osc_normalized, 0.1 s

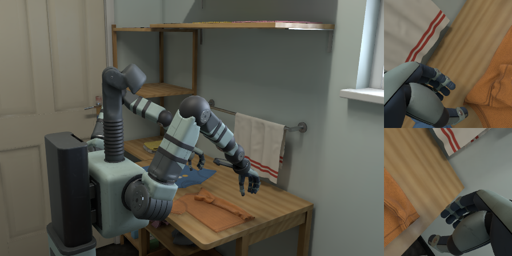R 515 -156 140, 0 -2 -100, 99 15 0, 30, tips 13 18 105, 17 61 105, 4 60 105, -10 62 102. L 495 148 144, -1 1 -100, -98 17 1, 31, tips 13 -18 105, 18 -61 105, 3 -62 106, -10 -61 102. Base. Camera -419 -1104 726, 56 79 -25, 82 -58 1

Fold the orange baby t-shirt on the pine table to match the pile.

[0.000, 0.000, 0.000, 0.000, 0.000, 0.000, 0.26, 0.000, 0.000, 0.000, 0.000, 0.000, 0.000, 0.000, 0.000, 0.000, 0.000, 0.000, 0.000, 0.000, -0.031, -0.046, -0.003, -0.006, 0.019, 0.21, 0.000, 0.000, 0.000, 0.000, 0.000, 0.000, 0.000, 0.000, 0.000, 0.000, 0.000, 0.000, 0.000, 0.000, 0.000]
